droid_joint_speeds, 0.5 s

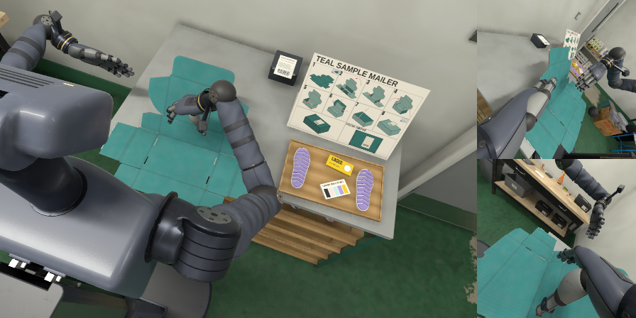R joints 38 18 -40 103 65 -88 -36, 459 -11 1010, 0 0 -100, 1 100 0, 96, tips 20 -10 124, 21 106 124, 4 107 125, -13 108 121, -29 105 101. L joints 42 45 -28 60 113 -102 -4, 488 294 1055, -70 -61 -37, -71 64 29, 29, tips 55 -104 74, 27 -143 96, 4 -153 102, -18 -145 97, -40 -122 86. Torso joints 815. Base. Camera -39 -268 1856, 46 7 -88, 32 -94 10

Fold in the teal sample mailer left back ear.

[-0.19, 0.04, -0.08, -0.14, -0.08, 0.23, -0.24, 0.00, -0.003, 0.002, 0.000, 0.000, 0.000, 0.000, 0.000, 0.000, 0.000, 0.000, 0.000, 0.000, 0.000, 0.000, 0.000, -0.12, -0.02, 0.00, -0.03, -0.06, 0.08, -0.16, 0.69, 0.000, 0.000, 0.000, 0.000, 0.000, 0.000, 0.000, 0.000, 0.000, 0.000, 0.000, 0.000, 0.000, 0.000, 0.000, 0.000, 0.000, 0.000, 0.000]
